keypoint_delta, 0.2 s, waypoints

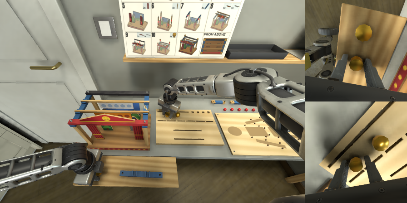R 86 554 412, 0 100 0, 83 0 -56, 36. L -231 576 121, 0 100 0, 5 0 100, 36. Base. Head -7 47. Camera 592, 0 73 68, 100 0 0

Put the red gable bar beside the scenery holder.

R500480500 L500480500500500500500500500 B500500500
